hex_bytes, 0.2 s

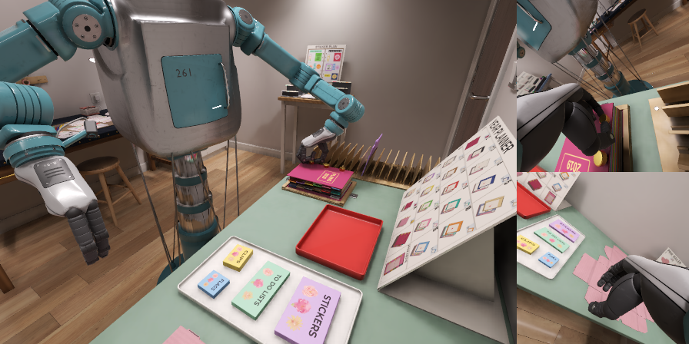R -258 264 305, 0 100 0, 73 0 -69, 33, tips 15 23 124, 21 71 125, 4 71 125. L 176 376 820, 0 100 0, 100 0 3, 5, tips 17 -32 105, 18 -60 107, 7 -43 71. Base. Camera 427, -1 44 90, 100 2 0

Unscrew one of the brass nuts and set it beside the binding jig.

800800800800800800A6F8008008008008008008008008008008168078058032D0FAD7FF82E8128027DE8188017FF7DD800800800
